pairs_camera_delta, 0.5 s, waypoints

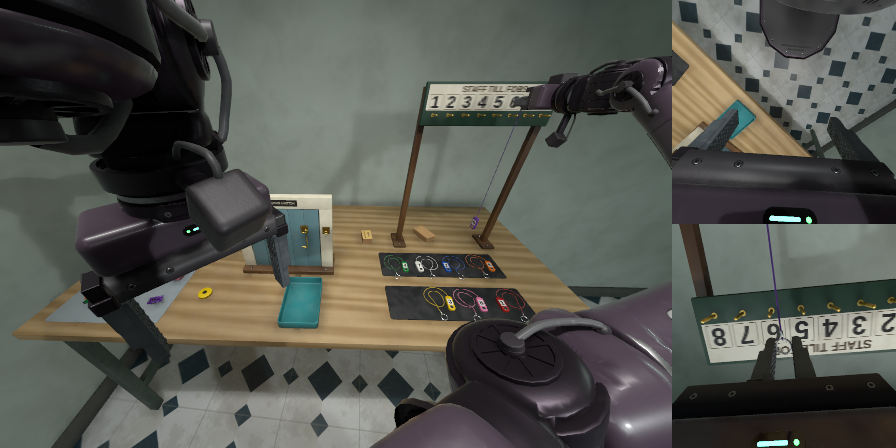R 496 -321 589, 3 -41 91, -100 -1 2, 19. L -108 81 225, 0 83 56, -74 37 -55, 110. Base. Head -42 34. Camera 608, 0 -83 -56

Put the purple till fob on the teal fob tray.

R: position x=-154 y=+51 z=-87 rotation rx=-3.1 ry=-9.7 rz=-7.9 grip=-8 | L: position x=+0 y=+0 z=+0 | base forward=+0 left=+0 turn_left=+0.0
